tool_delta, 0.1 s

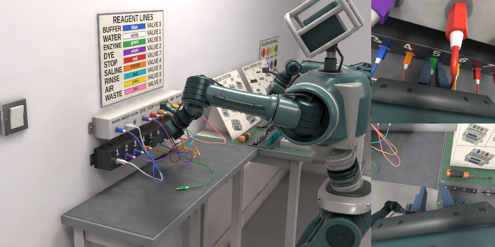R 335 474 2023, -56 83 7, 12 0 99, 31. L -106 547 1728, -66 69 32, 43 0 90, 12. Base. Camera 1516, 0 26 96, 100 -1 0

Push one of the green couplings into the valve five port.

R500500500 L499501498501500501522
